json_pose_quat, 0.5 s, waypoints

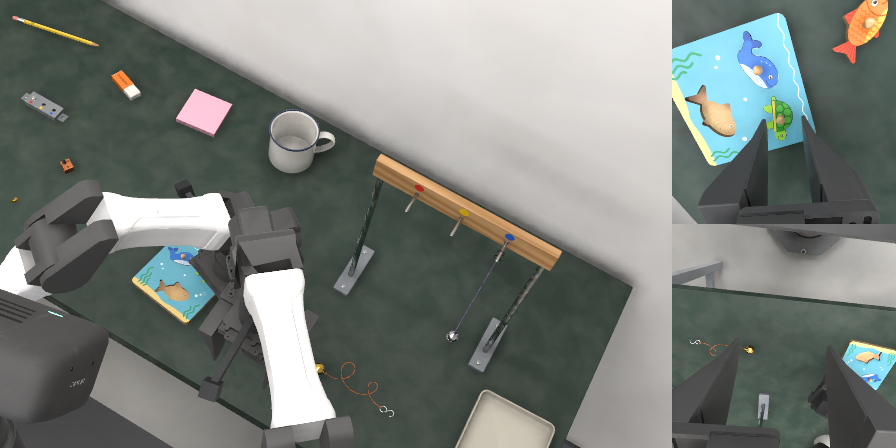R 260 -87 1022, 0 -2 -100, 0 100 -2, 75. L 449 84 842, 8 12 -99, 94 -33 4, 30. Camera -175 -299 2251, 49 15 -86, 49 -86 13
{"right": {"position": [0.260, -0.087, 1.022], "rotation": [0.001, -0.002, 1.000, -0.012], "gripper": 0.075}, "left": {"position": [0.449, 0.084, 0.842], "rotation": [0.025, -0.811, -0.580, -0.068], "gripper": 0.030}}

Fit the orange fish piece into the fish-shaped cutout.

{"left": {"position": [0.460, 0.106, 0.858], "rotation": [-0.014, -0.507, -0.860, -0.052]}}
